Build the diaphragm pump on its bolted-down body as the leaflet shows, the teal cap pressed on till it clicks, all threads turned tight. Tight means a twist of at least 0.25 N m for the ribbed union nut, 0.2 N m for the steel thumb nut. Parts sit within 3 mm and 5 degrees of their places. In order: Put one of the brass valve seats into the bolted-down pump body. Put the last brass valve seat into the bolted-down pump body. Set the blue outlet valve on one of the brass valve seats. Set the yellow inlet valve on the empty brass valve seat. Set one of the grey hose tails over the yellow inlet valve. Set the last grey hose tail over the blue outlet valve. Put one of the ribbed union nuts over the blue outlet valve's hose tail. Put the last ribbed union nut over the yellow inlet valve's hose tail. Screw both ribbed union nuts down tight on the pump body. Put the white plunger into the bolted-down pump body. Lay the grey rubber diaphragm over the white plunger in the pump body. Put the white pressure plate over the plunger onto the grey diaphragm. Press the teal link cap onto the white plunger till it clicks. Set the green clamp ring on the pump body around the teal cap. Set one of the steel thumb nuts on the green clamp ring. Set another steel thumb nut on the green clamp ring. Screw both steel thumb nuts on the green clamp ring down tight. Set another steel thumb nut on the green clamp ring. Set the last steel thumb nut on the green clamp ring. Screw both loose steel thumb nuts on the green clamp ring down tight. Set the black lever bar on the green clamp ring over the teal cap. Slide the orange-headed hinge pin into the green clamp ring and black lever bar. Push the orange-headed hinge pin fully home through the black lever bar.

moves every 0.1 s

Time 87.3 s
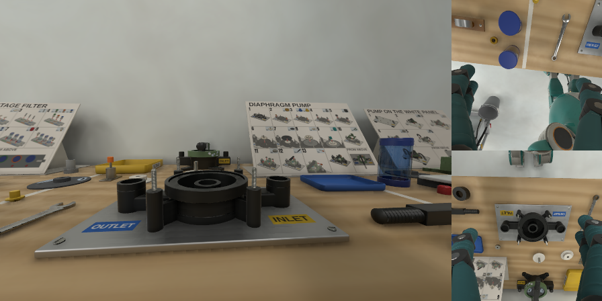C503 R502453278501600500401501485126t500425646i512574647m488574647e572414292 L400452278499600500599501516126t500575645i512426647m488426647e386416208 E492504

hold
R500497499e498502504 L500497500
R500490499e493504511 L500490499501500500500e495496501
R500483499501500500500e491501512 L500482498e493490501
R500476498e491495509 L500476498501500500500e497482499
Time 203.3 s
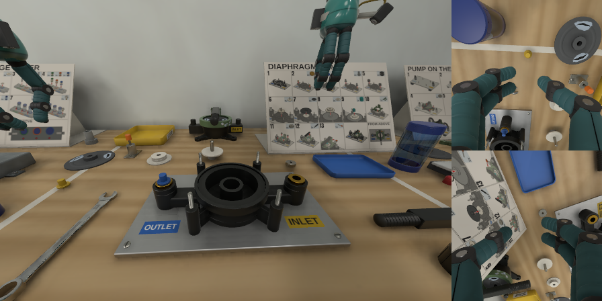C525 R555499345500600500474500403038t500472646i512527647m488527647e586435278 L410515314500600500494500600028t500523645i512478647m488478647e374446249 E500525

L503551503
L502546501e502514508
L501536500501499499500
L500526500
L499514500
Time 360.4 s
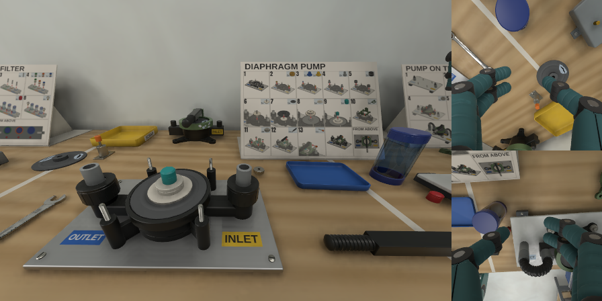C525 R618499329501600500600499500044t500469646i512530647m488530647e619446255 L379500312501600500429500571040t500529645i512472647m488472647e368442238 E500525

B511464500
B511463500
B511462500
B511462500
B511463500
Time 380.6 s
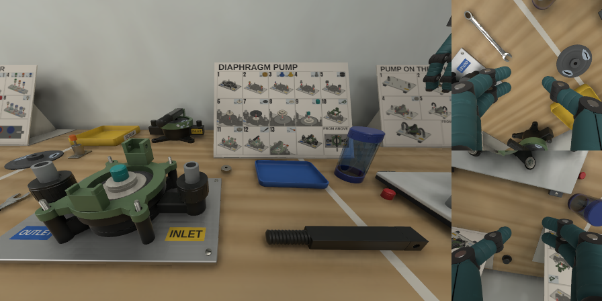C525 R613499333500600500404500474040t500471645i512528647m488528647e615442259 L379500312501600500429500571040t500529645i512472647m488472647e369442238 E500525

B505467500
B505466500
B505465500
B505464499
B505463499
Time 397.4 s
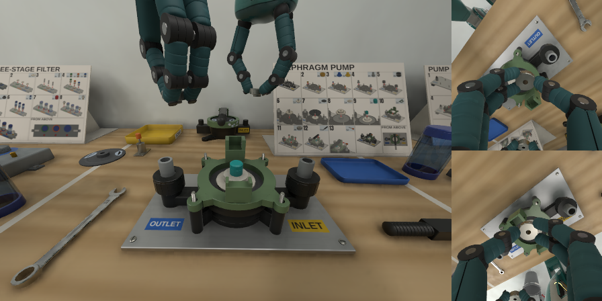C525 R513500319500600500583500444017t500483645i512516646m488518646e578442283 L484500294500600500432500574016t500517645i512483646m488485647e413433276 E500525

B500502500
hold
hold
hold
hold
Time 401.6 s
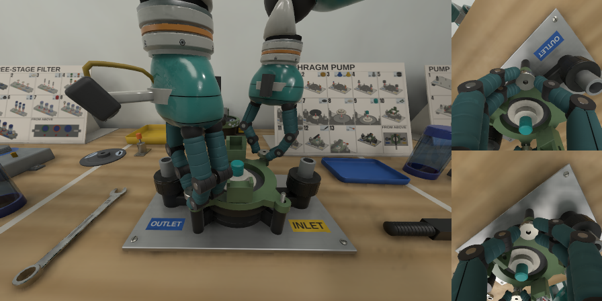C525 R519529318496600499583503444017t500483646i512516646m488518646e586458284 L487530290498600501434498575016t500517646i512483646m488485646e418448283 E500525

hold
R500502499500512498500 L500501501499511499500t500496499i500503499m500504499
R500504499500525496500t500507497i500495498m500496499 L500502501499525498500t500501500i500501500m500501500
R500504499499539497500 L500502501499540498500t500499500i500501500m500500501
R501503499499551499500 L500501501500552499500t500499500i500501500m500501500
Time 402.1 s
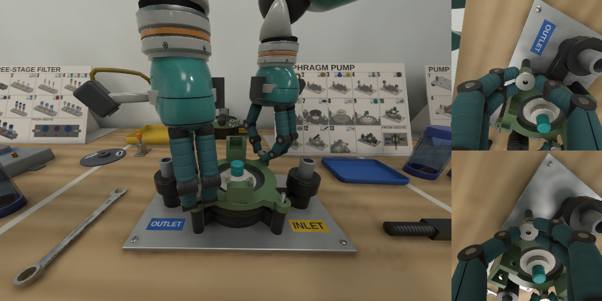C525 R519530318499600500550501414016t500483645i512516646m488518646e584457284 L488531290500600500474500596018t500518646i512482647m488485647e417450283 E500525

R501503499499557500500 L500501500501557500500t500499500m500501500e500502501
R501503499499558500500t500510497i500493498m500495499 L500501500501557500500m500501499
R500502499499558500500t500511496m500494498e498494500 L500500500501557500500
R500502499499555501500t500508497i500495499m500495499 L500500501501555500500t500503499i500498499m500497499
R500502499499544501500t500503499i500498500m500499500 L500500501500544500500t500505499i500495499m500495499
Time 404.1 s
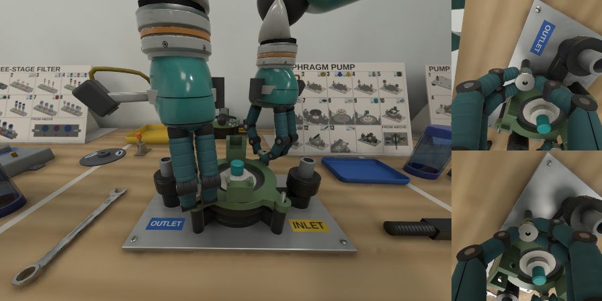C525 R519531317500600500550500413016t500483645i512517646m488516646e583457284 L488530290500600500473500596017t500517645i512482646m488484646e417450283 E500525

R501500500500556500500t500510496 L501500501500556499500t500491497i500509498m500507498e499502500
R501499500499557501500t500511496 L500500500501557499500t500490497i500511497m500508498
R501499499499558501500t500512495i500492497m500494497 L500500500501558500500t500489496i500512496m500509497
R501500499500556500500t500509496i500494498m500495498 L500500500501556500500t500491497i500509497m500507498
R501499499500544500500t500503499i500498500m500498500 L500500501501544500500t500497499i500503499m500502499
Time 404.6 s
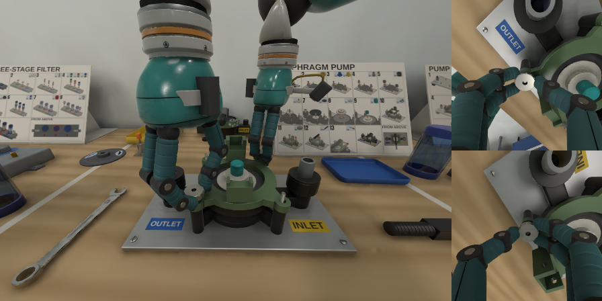C525 R519531318500600500457500410016t500483645i512516645m488515645e583455284 L488530290500600500564500577017t500517645i512483646m488484646e416452283 E500525

R500499499499528500500t500499500i500501500m500501500 L500500501500528500500t500501500i500499500m500499500
R500499499499504500500t500498500i500502500m500502500e499496500 L500500501500504500500t500502500i500497500m500497500
R500500500500481500500t500498500i500503500m500503500 L499500501500481500500t500503500i500497500m500497500e500496499
R500500500501462500500 L499500501500462500500
R499500500501449500500t500499500i500501500 L500500501500449500500
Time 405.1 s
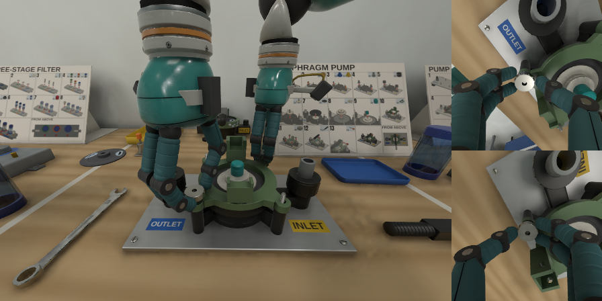C525 R520531317500600500474500404022t500480645i512519646m488519646e583455284 L488531290500600500549500587024t500520645i512479647m488480647e417452283 E500525

R499501500500443499500 L500501500499443500500
R499500500500443499500 L499500500499443500500e501495500
R499500500501443500500 L499500500500443501500t500501500m500499500
R500500500501445500500t500503501i500498501m500498501 L499500499500445501500t500496500i500504500m500504500
R500499500501456499500t500502499i500500501m500500501 L500499499500456500500t500498500i500502500m500502500
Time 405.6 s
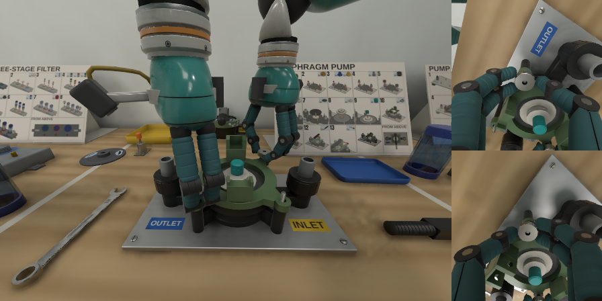C525 R519530317500600500570500429021t500480646i512519646m488518646e584457284 L487530290500600501450499586022t500519645i512480647m488481646e417450283 E500525

R500500499500472499500t500507498i500496499m500496499 L500500500499472500500t500493498i500506498m500505498
R500501499500496500500t500512495i500492497m500492497 L500500500499496500500t500489496i500509497m500509497
R500501500500519501500t500514495i500490496m500490496 L500500500500519500500t500486494i500511496m500510496
R501500500499539500500e498495499 L500500500501539500500t500488495m500509497e500500499
R501500500499552500500i500490497m500491497 L500500500501552500500t500488495i500512496
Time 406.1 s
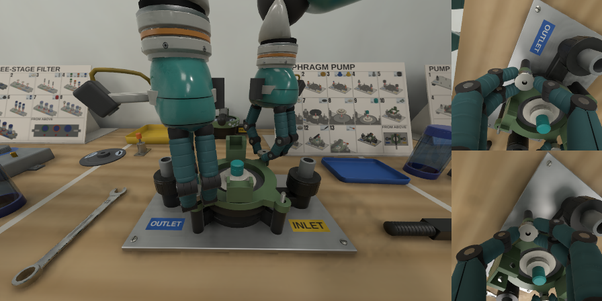C525 R519531317500600500550500413016t500483644i512516645m488515645e584457284 L488531290500600500474500596016t500516644i512482646m488484645e417450283 E500525

R501500500500556500500t500513495 L500500500500556499500
R501500500500557501500 L500500500500557500500
R501500499499558501500 L500499500501558500500
R501500499499556501500t500510496i500494498m500494498e499493500 L500499500501555500500t500491496i500509497m500507498e500500500
R500500499499544500500t500503499i500498500m500498500 L500500501501544499500t500497499i500503499m500502499
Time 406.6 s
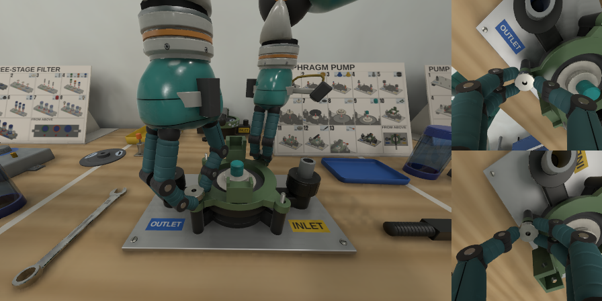C525 R520531318500600500450500413015t500483644i512516646m488515645e583455284 L488531290500600500570500572016t500516644i512482646m488484645e417452283 E500525

R500499499500528500500t500499500i500501500m500501500 L499499501500528500500t500501500i500499500m500499500
R500500500500504500500t500498500i500502500m500502500 L499499501500504500500t500502500i500498500m500498500
R500500500500481500500t500498500i500503500m500503500 L500500501500481500500t500502500i500497500m500498500
R499500500500462500500 L499500501500462500500i500498500
R499500500500449499500 L499500501500449500500
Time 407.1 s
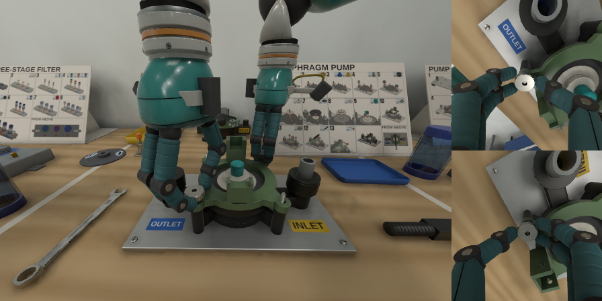C525 R520531317500600500464500407021t500480645i512519646m488518646e583455284 L488531290500600500558500581022t500519645i512479646m488481646e416453283 E500525

R499500500501444499500 L500500501500444500500i500501500e502494500
R499500500501443500500 L500500500499443501500i500501500
R500500500500442500500 L500500500499442500500m500501499
R500499500500445499500t500503501i500497501m500498501 L499500500500445500500t500498501i500503501m500502501
R499500500501456499500t500501500i500499500m500499500 L499500500500456501500i500504500m500503501
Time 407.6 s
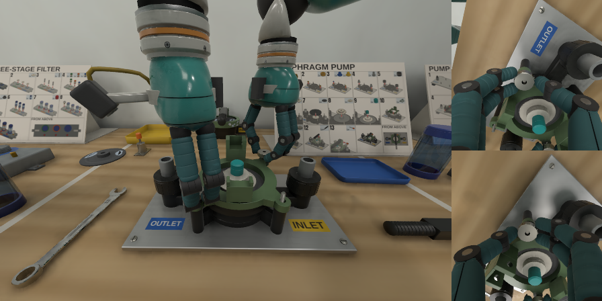C525 R519530317500600500570500429021t500480645i512519646m488518646e584457284 L487530290500600501449499586021t500519645i512480647m488482646e417450283 E500525

R499500500501470500500t500506498i500496499m500496499 L500500499499470500500i500499500
R500500500500485500500t500511495i500492497m500493497 L500500500500485500500t500499499i500501499m500499500
Lt500495497i500505498m500502498
Rt500507497i500496498m500496498 L500500500
R500500500500500500500t500508498i500494499m500494499 L500500500500500500500t500496499
Ri500494498 Lt500495498i500506498m500503499
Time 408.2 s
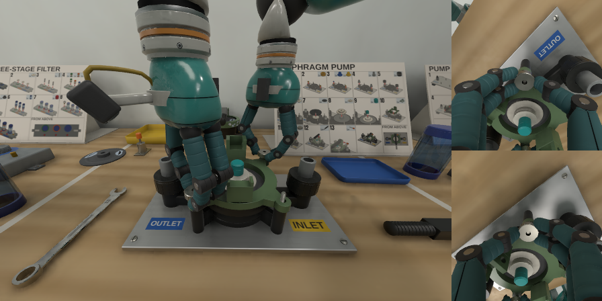C525 R519530317500600500583500444016t500483644i512516646m488516645e584458285 L487530290500600500433499574018t500517644i512481646m488483645e417450283 E500525

R501500499500502500500t500509497 L500499500500502500500t500493498i500508498m500505499
R501500499500512501500t500510497i500492498m500492498 L500499499499512499500e500497499
R501500499500524501500t500511496 L501499499499524499500t500492498i500509498
R501500499499539500500m500492497e499494499 L501499499500539500500t500492497
R501500499499551500500 L501499499501551499500t500491497i500509497m500505499
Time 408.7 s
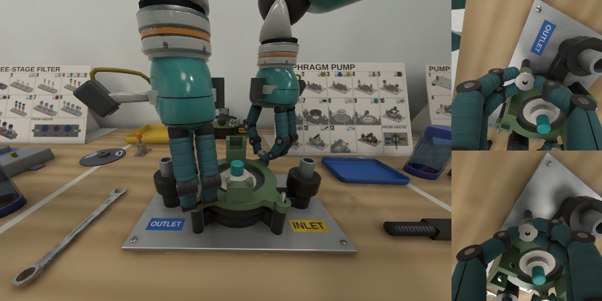C525 R519531317500600500550500413015t500483645i512515646m488515646e584457284 L488530290500600499473501596017t500517645i512482647m488484646e417450283 E500525

R501500499499556500500 L500499499501557499500
R501500499499557501500t500510496i500494498m500494498 L500500499501557499500
R501500499499557501500 L501500499501557500500t500489496i500510497m500506498
R501500499499555500500t500507498i500497499m500496499e499493500 L500499500501555500500t500491497i500508498m500505499e501501500
R501500499499544500500t500502499i500499499m500499499 L500499500500544500500t500497499i500503499m500501499
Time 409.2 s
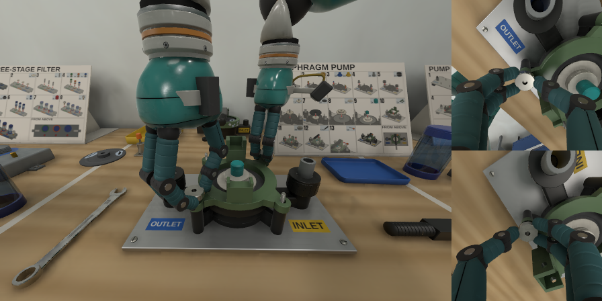C525 R520531317499600500457499410016t500483645i512515646m488515646e584455284 L488531290500600500564500577016t500516645i512482646m488485646e416453283 E500525

R501500499500528500500t500499500i500501500m500501500 L500500500500528499500t500501500i500499500m500499500
R500500499500504500500t500498500i500502500m500502500 L500500500500504500500t500502500i500498500m500498500
R500499500500481500500t500497500i500503500m500503500 L499500501500481500500t500504500i500497500m500496500
R500500500500461499500i500503500 L500500501500461500500m500497500
R499500500501449499500t500498500 L499500500500448501500e501495499
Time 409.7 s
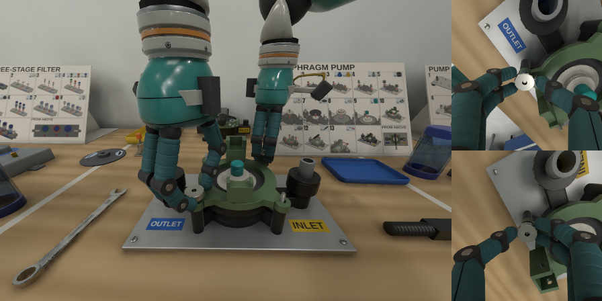C525 R520531317500600500474500403023t500479645i512519646m488519646e584455284 L488531290500600500549500587024t500521645i512479647m488480646e416453283 E500525

R499500500501444500500t500499500i500502500m500501500 L499500500499444501500
R499500500500443500500 L500500500499443500500
R500501500500442499500m500501500 L500500500499442501500t500501500m500499500e501495500
R499499500501445500500t500504500i500497500m500497500 L499499500499445501500t500496500i500504500m500503500
R500500500501456500500t500502499i500499500m500499500 L500500500500457501500i500505500
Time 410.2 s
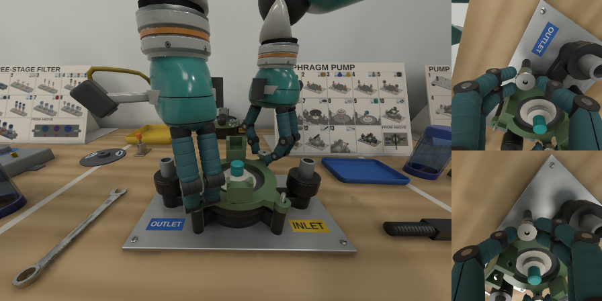C525 R519531317499600500570500429022t500480645i512519646m488519646e584457284 L487530290500600499450501586023t500520645i512480647m488481646e417450283 E500525

R500500500501472500500t500507498i500496499m500495499 L500500500500472500500t500498500i500502500m500501500
R500500500500496500500t500511496i500492498m500492498 L500500500500496500500t500496499i500503499m500502500
R500500500500519500500t500514495i500490497m500490497 L500500500500519500500t500492497i500506498m500505499
R500500500499538500500e499495500 L501500500500538499500t500487495i500511496m500509497
R501499500499551500500t500513495i500491497m500491497 L501500500500551499500e500501500
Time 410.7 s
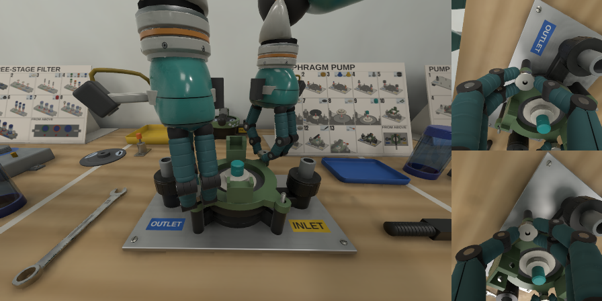C525 R519531317500600500550500414015t500483644i512516645m488515645e584457284 L488531290500600499473501596016t500516645i512483646m488484646e416451283 E500525

R501499500500557500500t500513495 L501500500501557499500t500490496i500509497
R501499499500558501500 L501499499501558499500t500489496m500508498
R501500499499557501500 L501499499501557499500i500510497m500508497
R501499499499555500500t500510496i500494498m500494498 L501499500501555500500t500491497i500507498m500506498
R501499499499544500500t500503499i500498499m500498499 L500499500501544500500t500497499i500502499m500502499e501500500
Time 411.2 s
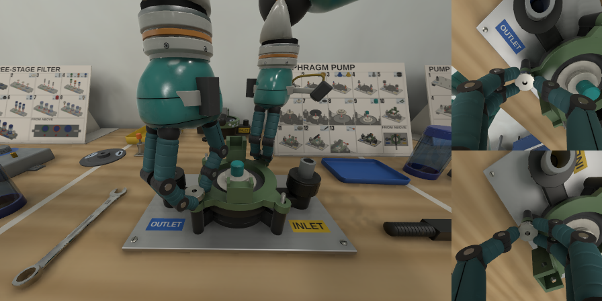C525 R520531317500600500450500413016t500483644i512515645m488515646e584455284 L488531290500600499570501571016t500516645i512483646m488484646e416453283 E500525

R501500499500528500500t500499500i500501500m500501500 L500500500501528499500t500501500i500499500m500499500
R501500499500504500500t500498500i500502500m500502500 L500500500500504500500t500502500i500498500m500498500
R500500500500481500500t500498500i500503500m500502500 L500500500500481500500t500503500i500497500m500497500
R500500500500461500500i500502500 L500500501500461500500
R500500500501449500500e500501501 L499500500499449501500
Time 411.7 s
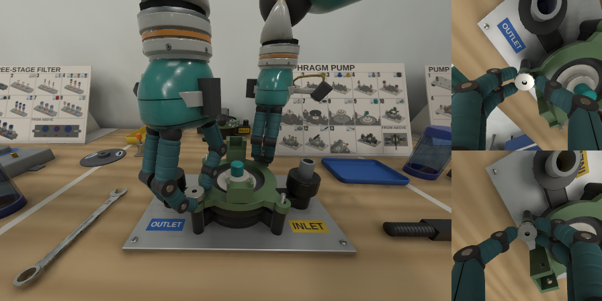C525 R520531317500600500474500404022t500480645i512518646m488518646e584456284 L488531290500600500550500587022t500520645i512480646m488481646e416453283 E500525

R499500500501443499500 L499500500499443501500e501494500
R499499500501442499500 L499500500499442501500t500501500
R499499500500443500500 L500499500499443500500t500502500m500499500
R499500500500445500500t500503501i500498501m500498501 L500500500499445500500t500497500i500503500m500503500
R499501499501456500500t500502499i500499500m500499500 L499500500500456501500i500504500
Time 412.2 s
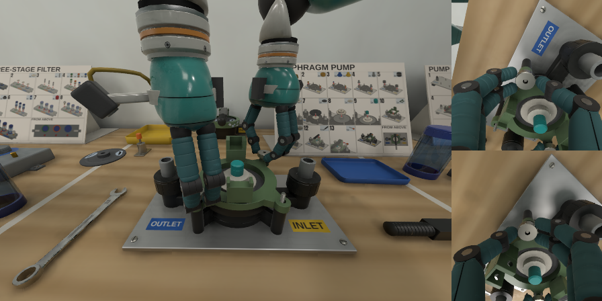C525 R519530317500600500570500429021t500480645i512518646m488517646e584457284 L488530290501600500450501586022t500520645i512480646m488481646e416451283 E500525

R500501499501472500500t500508498i500495499m500495499 L499500500500472501500i500504500
R500500500500496500500t500512495i500491497m500491497 L500500499500496500500t500497499e501497500
R500499500500519500500t500513495i500491497m500491497 L501500500500519500500t500493497i500505498m500504498e501498500
R501499500500538500500t500514495i500490497m500490497 L501500500500538500500t500495498i500504499m500503499
R501499500499551500500t500513495m500491497 L501500500500552499500t500494498i500505498m500504499
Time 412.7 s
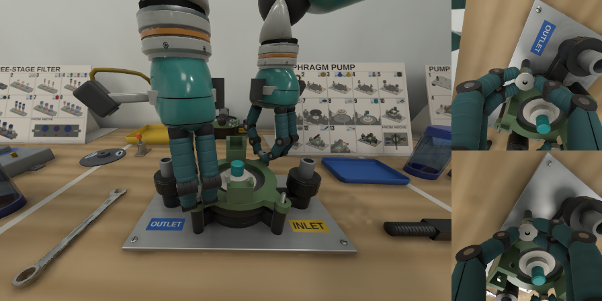C525 R519531317500600500550500414015t500483645i512516646m488514646e584457284 L488531290500600499473501596017t500517645i512482646m488484646e417450283 E500525

R501499500499557500500e498494500 L501500500501557499500t500493498i500506498m500505499
R501499500499558500500 L501499500501557499500t500491497i500507498m500506498
R501499500500558501500 L501499499501558499500t500490496i500508497m500507497e500501500
R501499500500555501500t500509497i500494498m500494498 L500500500501555499500t500492497i500506498m500506498
R501499499500543500500t500503499i500498499m500498499 L500499500501543500500t500498499i500502499m500502499
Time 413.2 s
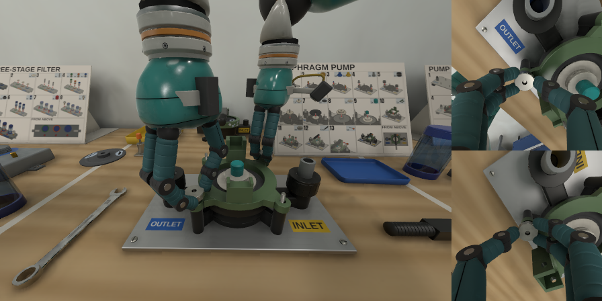C525 R520531317499600500450500413016t500483645i512516646m488515646e584455284 L488531290501600499570500571016t500516645i512483646m488484646e416453283 E500525

R501499499499528500500t500499500i500501500m500501500 L500499500500528500500t500501500i500499500m500499500
R501500500499504500500t500498500i500502500m500502500 L500500500500504500500t500503500i500497500m500497500
R500500500500481500500t500497500i500503500m500503500 L500500501500481500500t500503500i500497500m500497500
R500500500501462500500 L499500501500462500500
R500500500501449500500e500501500 L499500500499449501500e501494499
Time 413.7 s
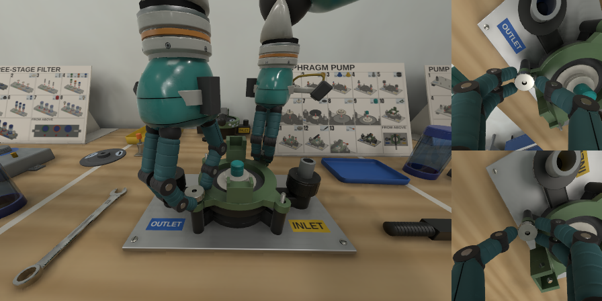C525 R520531317499600500473500404023t500479645i512519646m488518646e584456284 L488531290501600500550500587023t500520645i512480646m488480646e416453283 E500525

R500500500500443499500t500500499 L500500500499443501500
R499500500501442499500t500501500i500501500m500502500 L500500500499442501500t500501500m500499500
R499501500501443500500t500499500i500501500 L499501500499442501500
R499499500500445500500t500502501i500497501m500497501 L499500500500445501500t500497501i500503501m500503501
R500500499500456499500t500503501 L500499500500456500500i500504501
